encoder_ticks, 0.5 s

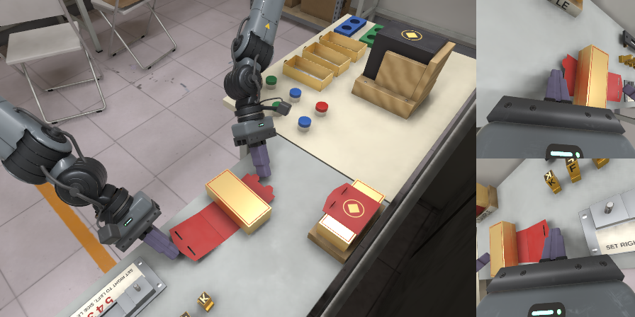R joints 1 48 -45 78 -2 -7 -101, 452 -349 27, 66 22 -72, -8 -93 -36, 0. L joints 35 8 -102 62 14 -35 -78, 457 -78 21, 62 -34 -71, -8 -92 37, 0. Torso joints 627. Camera 729 -435 611, -45 45 -77, 73 69 -2
2060,2594,1534,2937,2029,1969,900,0,2447,2138,888,2755,2202,1648,1157,0,627

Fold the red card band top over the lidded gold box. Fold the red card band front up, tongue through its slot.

2119,2642,1554,2957,1824,2065,1027,0,2453,2144,899,2794,2198,1629,1158,1,627
